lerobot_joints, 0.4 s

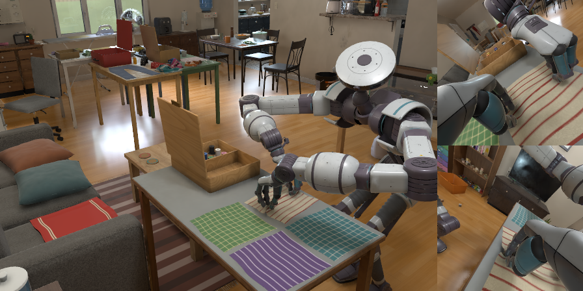R joints 118 46 -89 125 99 -55 -29, 533 9 21, -1 2 -100, -20 98 2, 0, tips 22 54 150, 30 71 154, 6 70 152. L joints 130 51 -100 109 105 -47 -28, 698 89 39, 1 -1 -100, -20 98 -1, 13, tips 21 -41 153, 30 -74 155, 6 -75 154. Torso joints 263. Base. Camera 1440 1294 915, -36 -84 -40, -91 41 -3
{"right_j1.pos": 117.8, "right_j2.pos": 46.0, "right_j3.pos": -88.7, "right_j4.pos": 124.6, "right_j5.pos": 99.3, "right_j6.pos": -54.5, "right_j7.pos": -29.0, "right_grip.pos": 0, "right_thumb_x.pos": 22.1, "right_thumb_y.pos": 54.3, "right_thumb_z.pos": 150.1, "right_index_x.pos": 30.0, "right_index_y.pos": 70.9, "right_index_z.pos": 154.1, "right_middle_x.pos": 5.7, "right_middle_y.pos": 69.6, "right_middle_z.pos": 152.5, "left_j1.pos": 130.1, "left_j2.pos": 51.0, "left_j3.pos": -99.8, "left_j4.pos": 109.2, "left_j5.pos": 105.5, "left_j6.pos": -47.5, "left_j7.pos": -27.8, "left_grip.pos": 11, "left_thumb_x.pos": 21.4, "left_thumb_y.pos": -41.4, "left_thumb_z.pos": 153.0, "left_index_x.pos": 29.9, "left_index_y.pos": -74.5, "left_index_z.pos": 154.7, "left_middle_x.pos": 5.7, "left_middle_y.pos": -75.0, "left_middle_z.pos": 154.3, "t1.pos": 262.7, "forward.pos": 0.0, "left.pos": 0.0, "turn_left.pos": 0.0}

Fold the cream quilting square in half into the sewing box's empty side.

{"right_j1.pos": 117.7, "right_j2.pos": 46.0, "right_j3.pos": -88.7, "right_j4.pos": 124.5, "right_j5.pos": 99.3, "right_j6.pos": -54.5, "right_j7.pos": -29.1, "right_grip.pos": 0, "right_thumb_x.pos": 23.5, "right_thumb_y.pos": 62.7, "right_thumb_z.pos": 146.9, "right_index_x.pos": 29.9, "right_index_y.pos": 60.2, "right_index_z.pos": 150.1, "right_middle_x.pos": 5.9, "right_middle_y.pos": 67.4, "right_middle_z.pos": 151.5, "left_j1.pos": 130.4, "left_j2.pos": 50.2, "left_j3.pos": -100.0, "left_j4.pos": 109.1, "left_j5.pos": 104.6, "left_j6.pos": -47.8, "left_j7.pos": -26.7, "left_grip.pos": 21, "left_thumb_x.pos": 21.3, "left_thumb_y.pos": -35.2, "left_thumb_z.pos": 152.9, "left_index_x.pos": 29.9, "left_index_y.pos": -80.8, "left_index_z.pos": 154.7, "left_middle_x.pos": 5.7, "left_middle_y.pos": -80.5, "left_middle_z.pos": 154.3, "t1.pos": 262.7, "forward.pos": 0.3, "left.pos": -0.1, "turn_left.pos": 0.0}
